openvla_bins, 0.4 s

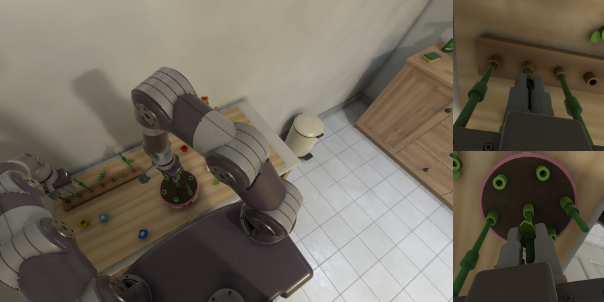R -207 102 795, 0 53 85, 87 42 -26, 18. L -636 162 828, 0 52 85, 86 -44 27, 7. Base. Camera 885, 0 -52 -85

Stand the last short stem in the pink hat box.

128 128 127 128 128 128 75 128 128 128 128 128 128 0 128 128 128
